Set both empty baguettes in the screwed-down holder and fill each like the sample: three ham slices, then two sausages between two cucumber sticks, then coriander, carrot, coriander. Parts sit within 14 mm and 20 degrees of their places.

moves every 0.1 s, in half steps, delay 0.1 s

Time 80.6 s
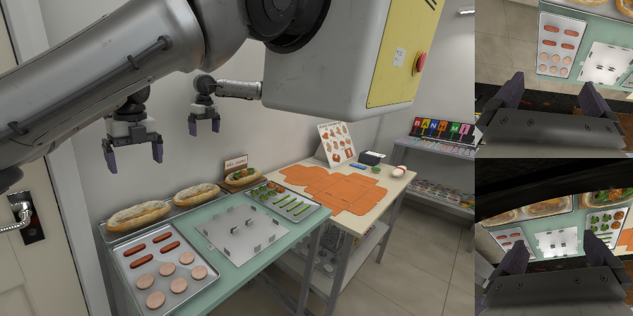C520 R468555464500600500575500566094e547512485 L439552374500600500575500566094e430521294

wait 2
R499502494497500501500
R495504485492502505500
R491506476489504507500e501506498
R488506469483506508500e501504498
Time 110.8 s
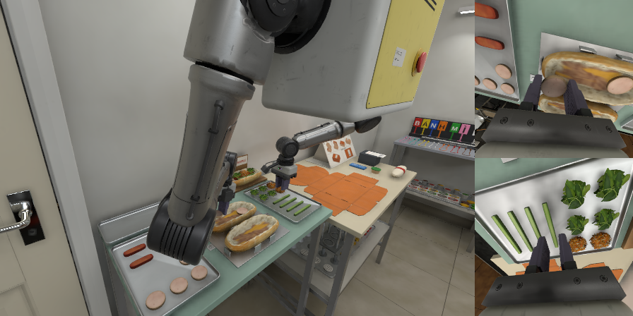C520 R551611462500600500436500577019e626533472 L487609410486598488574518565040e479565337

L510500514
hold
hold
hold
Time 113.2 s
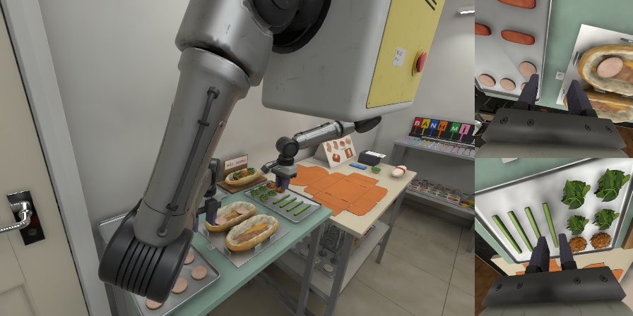C520 R551611462500600500436500577019e626533472 L474608388494600494575508566050e468558309

L466514444507500493500
L476510459506500494500
L487506480503500495500
L497502493501500498500
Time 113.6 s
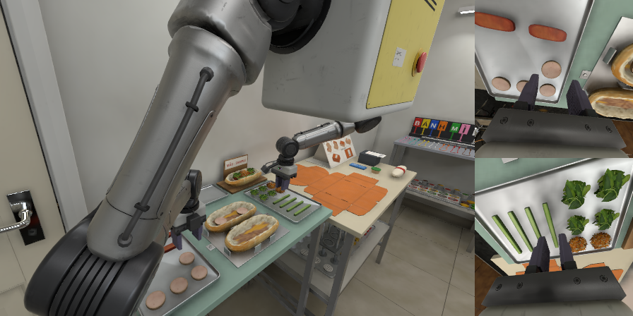C520 R551611462500600500436500577019e626533472 L466611375500600500575500566050e463550294

hold
hold
L500528500
L500556500
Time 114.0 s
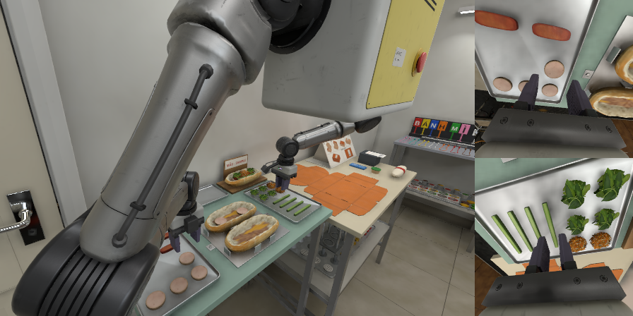C520 R551611462500600500436500577019e626533472 L466611375500600500575500566050e463551295

L503562499
L501550498
L500532500
L500518500
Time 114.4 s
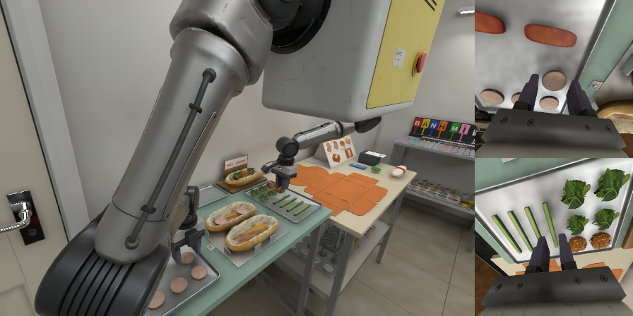C520 R551611462500600500436500577019e626533472 L466623375500600500575500566050e466553297

L500508500
hold
hold
L500500500500500500497
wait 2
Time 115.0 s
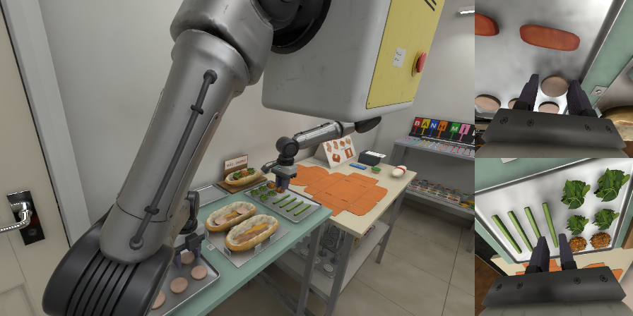C520 R551611462500600500436500577019e626533472 L466625375500600500575500566050e466553297

hold
L500500500500500500497
hold
L500500500500500500497
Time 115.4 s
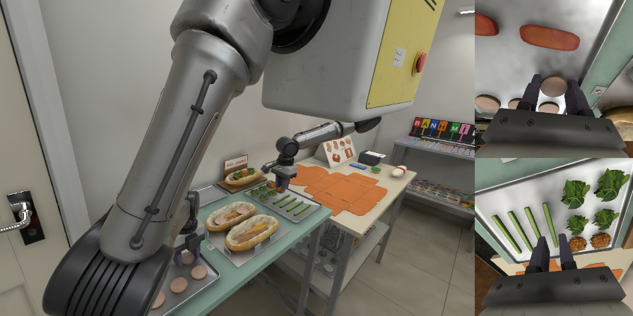C520 R551611462500600500436500577019e626533472 L466625375500600500575500566044e467553297

hold
L500500500500500500497
hold
L500496500500500500497
L500474500500500500497
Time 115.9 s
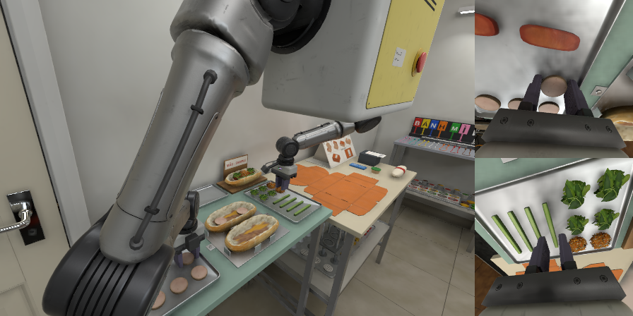C520 R551611462500600500436500577019e626533472 L466625375500600500575500566041e467553297

L501450503500500500497
L510432518500500500497
L526428537500500500497
L544446562500500500497
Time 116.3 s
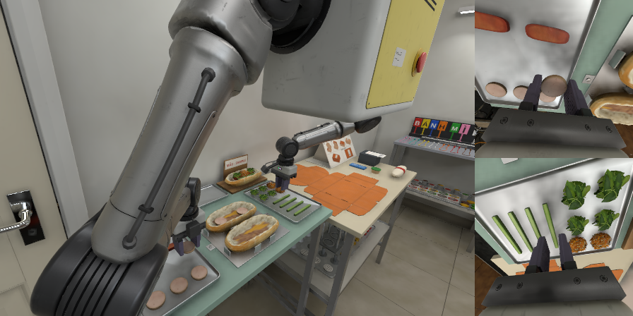C520 R551611462500600500436500577019e626533472 L469612378500600500575500566040e465553298

L556474581498500499497
L561492592
L564500591500500500497
L561502587e536528590
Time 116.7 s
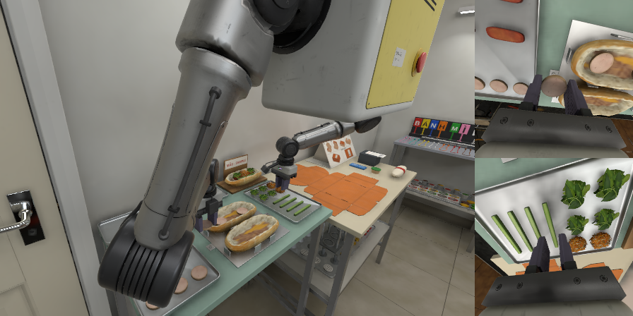C520 R551611462500600500436500577019e626533472 L481608397500600500575500566040e473561315

L560502586e534520589
L557502587e537516589
L557502580
L546502563
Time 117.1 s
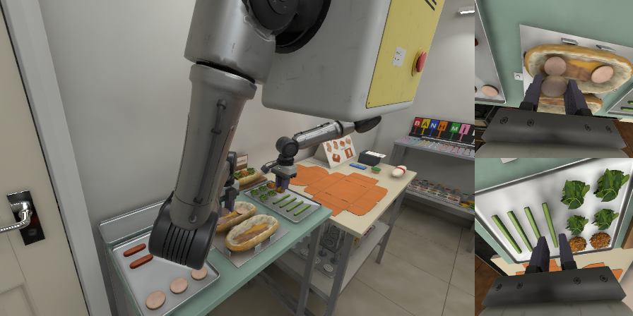C520 R551611462500600500436500577019e626533472 L492609413500600500575500566040e478564330

L533500549
L516500527
hold
hold
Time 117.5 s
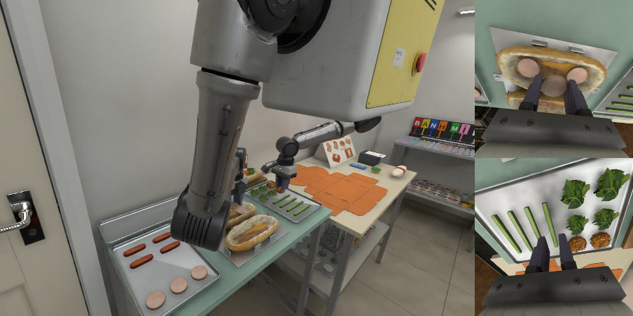C520 R551611462500600500436500577019e626533472 L498609422500600500575500566040e484565341

hold
hold
L500520500
L500538500
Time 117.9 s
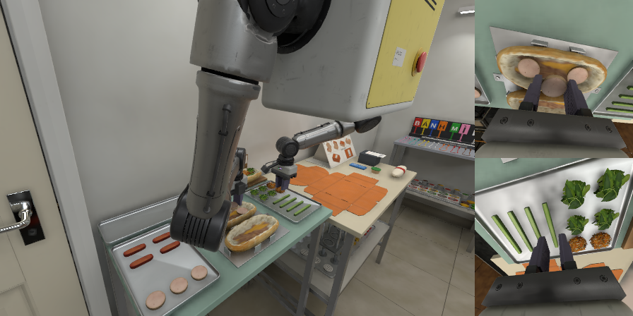C520 R551611462500600500436500577019e626533472 L498609421500600500575500566040e484565341

L503542499
L503536499
L500524500
L500514500500498500507
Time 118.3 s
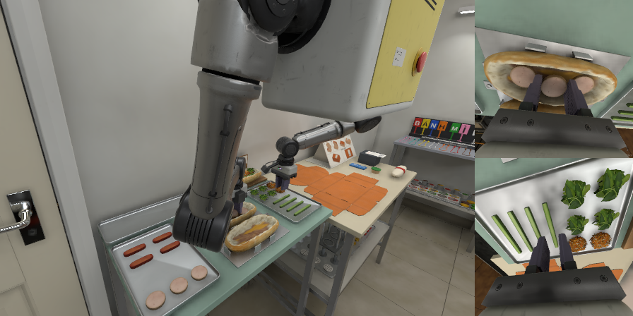C520 R551611462500600500436500577019e626533472 L498618421500600500575500566040e485566341

hold
hold
hold
L499496502
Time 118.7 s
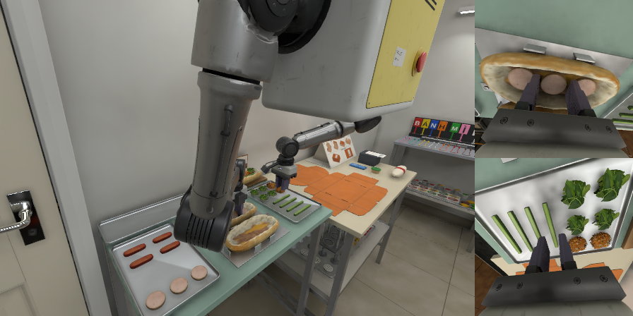C520 R551611462500600500436500577019e626533472 L498619421500600500574500567047e485566341

L497474501
L493452496500504500497
L468448483500516500500
L438458467500530500500
